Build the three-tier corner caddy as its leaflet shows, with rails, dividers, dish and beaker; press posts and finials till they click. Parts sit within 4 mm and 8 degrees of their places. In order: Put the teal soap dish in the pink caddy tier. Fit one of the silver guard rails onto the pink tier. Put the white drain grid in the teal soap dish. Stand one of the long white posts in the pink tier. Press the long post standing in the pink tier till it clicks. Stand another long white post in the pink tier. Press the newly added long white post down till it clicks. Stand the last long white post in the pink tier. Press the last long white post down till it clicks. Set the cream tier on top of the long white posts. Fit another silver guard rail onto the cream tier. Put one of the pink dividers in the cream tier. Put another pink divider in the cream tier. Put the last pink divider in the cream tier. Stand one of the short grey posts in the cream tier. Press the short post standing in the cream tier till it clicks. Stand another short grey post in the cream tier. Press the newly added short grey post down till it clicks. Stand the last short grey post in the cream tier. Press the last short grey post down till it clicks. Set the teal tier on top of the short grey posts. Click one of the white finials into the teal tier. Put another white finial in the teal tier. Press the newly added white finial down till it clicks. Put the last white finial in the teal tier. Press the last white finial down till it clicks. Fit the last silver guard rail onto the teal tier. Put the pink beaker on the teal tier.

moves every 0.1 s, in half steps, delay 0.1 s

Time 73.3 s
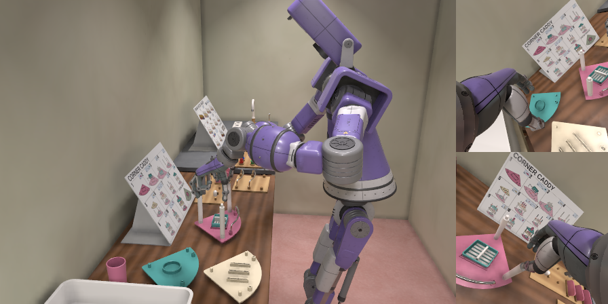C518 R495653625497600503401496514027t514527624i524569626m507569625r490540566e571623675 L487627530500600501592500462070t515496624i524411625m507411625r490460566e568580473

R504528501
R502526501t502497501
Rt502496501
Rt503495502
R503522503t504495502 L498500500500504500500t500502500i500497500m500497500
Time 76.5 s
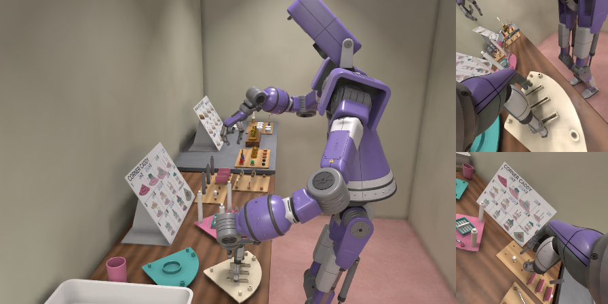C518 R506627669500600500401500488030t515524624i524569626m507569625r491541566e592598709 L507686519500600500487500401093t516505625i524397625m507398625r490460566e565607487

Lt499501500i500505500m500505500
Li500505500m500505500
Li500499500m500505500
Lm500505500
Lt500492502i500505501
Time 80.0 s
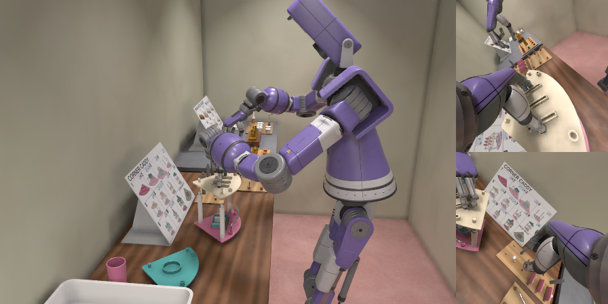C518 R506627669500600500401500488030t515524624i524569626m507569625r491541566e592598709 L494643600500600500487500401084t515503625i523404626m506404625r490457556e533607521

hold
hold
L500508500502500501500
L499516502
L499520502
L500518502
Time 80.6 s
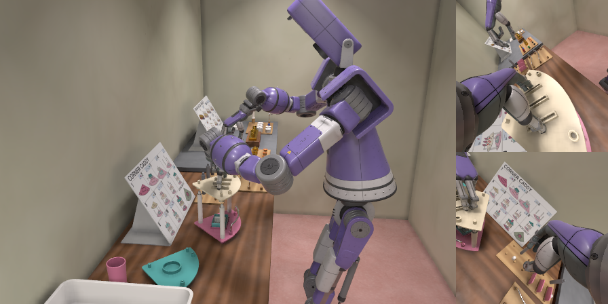C518 R506628669500600500401500488030t515524624i524569626m507569625r491541566e592598709 L493646600500600501487501401084t515503625i523404626m506404625r490457556e534608521

L500518500
L500518500
L500518500
L500514500
L500508500
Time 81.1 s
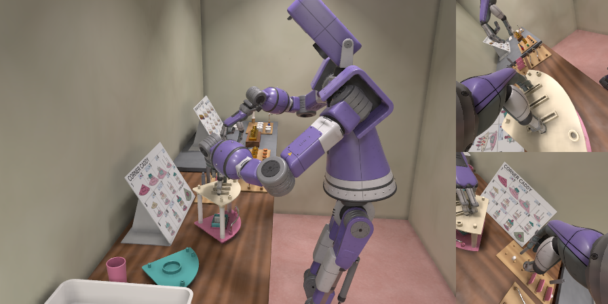C518 R506628669500600500401500488030t515524624i524569626m507569625r491541566e592598709 L493651600500600501487501401084t515503625i523404626m506404625r490457556e535609521

hold
Lt501454496m500522498
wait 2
Lt500477501i499512501m500512500
L500500500t500500501i500501500m499500500
Lt500501500i500499500m500499500
Lt500501500i500498500m500498500
Lt500501500i500498500m500498500
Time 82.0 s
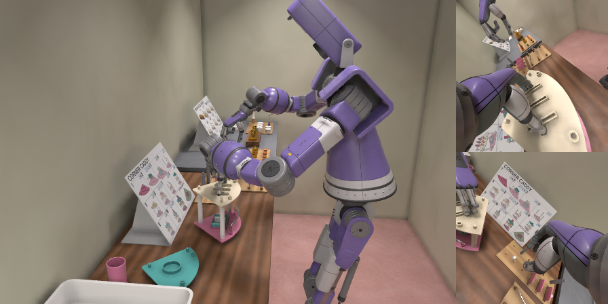C518 R506628669500600500401500488030t515524624i524569626m507569625r491541566e592598709 L493651600499600500487500401089t515507625i524403625m506403625r490457556e535610521

Li500497500m500497500
Lt500504499i500494500m500492500r500502504
Lt500504499i500494499r500501505
Lr500501505
Lr500501505
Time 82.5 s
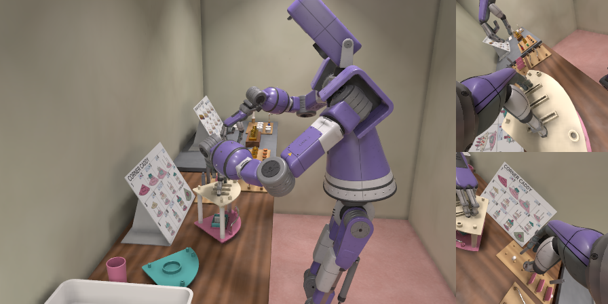C518 R506628669500600500401500488030t515524624i524569626m507569625r491541566e592598709 L493651600499600501487501401096t515511624i524396625m506394625r490458560e535610521

Li500499500r500501505
Rt500497501i499505501m499497498 Lt500501500r500501504
Rt500486502i497517502m498484487
Rt500473501i497529501m499477470
Rt500469498i494529498m500480460
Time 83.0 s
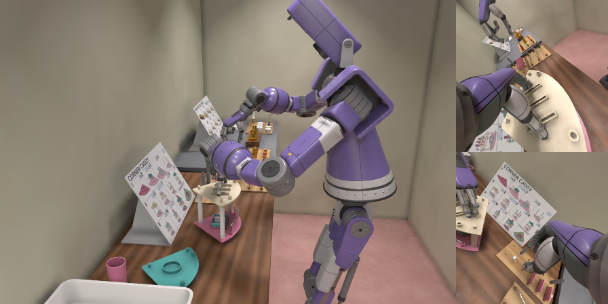C518 R506628669500600500401500488034t515520625i523575627m506564622r491541566e592598709 L493651600499600501487501401096t515512623i524394624m506394625r490459565e535610521

Rt500476497i494520496m501490464
Rm501497483
Ri497504498m501498493
Rm500500496
R502502501t500502501i499498501 L500496500
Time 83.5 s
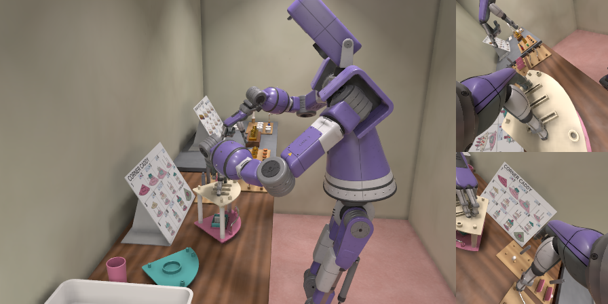C518 R506628669500600500401500488071t515488623i516605624m506543578r491541566e592598709 L493651600499600501487501401096t515512623i524395624m506394625r490460566e535610521

R509514512499502502500t500508502i500493502 L500480500
R518528525499506502500t500511501i500487501 L500458498
R531548544497508503500t500513501i500485497 L497434488500496500500
R540564556497510503500i500489494 L492422475500490500500
R548574565497512503500i500489487 L484426450500480500500
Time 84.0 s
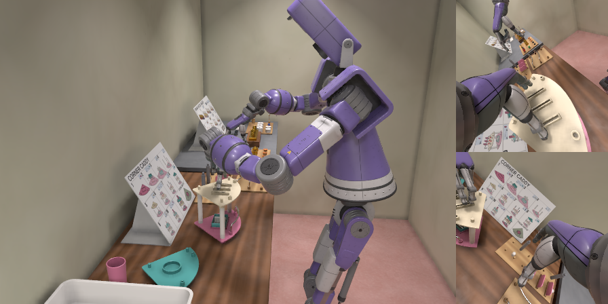C518 R510634674499600499400499492056t515497624i515592625m506544574r491541566e601595712 L493642599499600501488501401096t515512623i524395624m506394625r490459566e534607520

R551578568495514505500t500502499i501489485 L477436427500470500500
R551578568495514505500t500500497i501489488 L473442412500466498500
R551580570497514505500t500504494i501490495 L469444404500462498500
R549580569497512505500t500509487i501491499 L469446402500460500500
R548578565495512503500t501511483i502489500 L469446402500462500500
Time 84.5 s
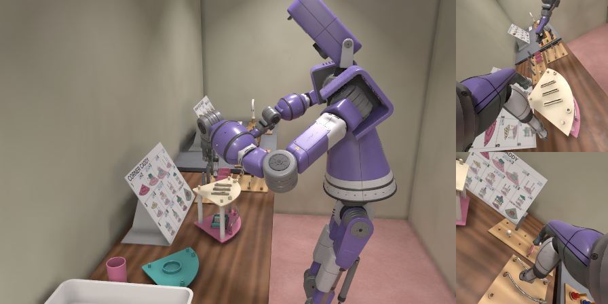C518 R524657694493600495400494505037t515506622i517573608m506544574r491541566e619582716 L486623576499600501520501402096t515512623i524395624m506394625r490459566e539597501

R544574556497512503500t501510487i501495500 L469444402500462498500
R535568543499510502500t501509493i500495500 L467444401500460498500
R520556526t501510498 L467444401500460498500
R506540509t501512499 L469444402500462500500
R499522502 L471448410498464500500
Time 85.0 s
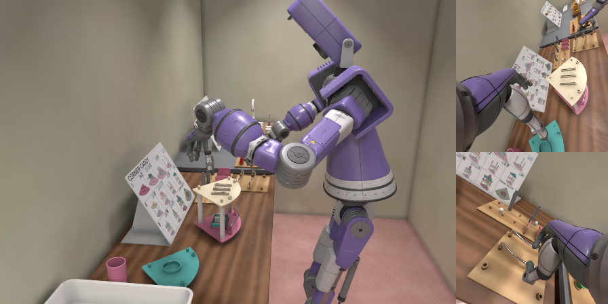C518 R533675706491599493401492513016t517523607i518564608m506544574r491541566e623589713 L477607549500600501555501416096t515512623i524395624m506394625r490459566e545587489

Rt500500499i501497499 L473454420498468500500
R500500500t501505497i502490495m500500498r500500498 L480466439500474500500
Rt501500500i500499500m501500500r499500500 L489478460500484500500
Rt500502501m500500501 L495490481498492500500
Rt500501501r500500501
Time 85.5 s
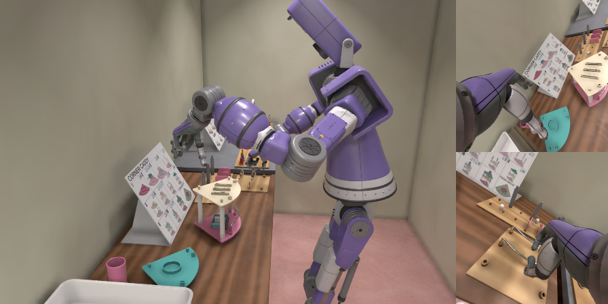C518 R533677706491599493401492513005t518530605i519558605m506543573r490541565e623590713 L472598532500600501572501431096t515512623i524395624m506394625r490459566e547582485

hold
Rt500501500i500501500
hold
hold
R498518500
R497538503t500503500i500497500
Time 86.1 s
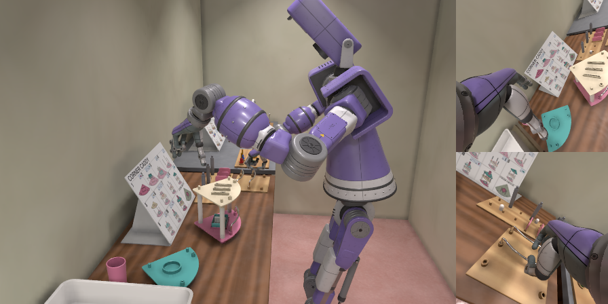C518 R533676706491599493401492513007t518531606i518563608m506544575r490541566e623590713 L472598532499600500573500432096t515512623i524395624m506394625r490459566e547582485

R498540500t500505500i500495500
R498532500
R500520498i501495500
Ri501495500
Rt500501500i501495500
